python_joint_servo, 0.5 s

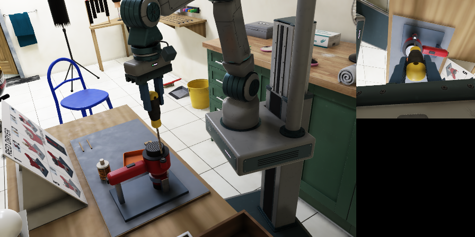R joints -30 12 8 88 -2 81 97, 433 276 333, 0 -1 -100, 86 51 0, 32. Torso joints 481. Base. Camera 514 949 647, -18 -86 -48, -96 25 -9
arm.servo_j([-0.529, 0.202, 0.134, 1.532, -0.035, 1.410, 1.697])
arm.gripper.move(0.032)
torso.move(0.481)
base.move(0.000, 0.000, 0.000)

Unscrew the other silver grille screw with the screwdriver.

arm.servo_j([-0.595, 0.194, 0.054, 1.541, -0.020, 1.407, 2.463])
arm.gripper.move(0.023)
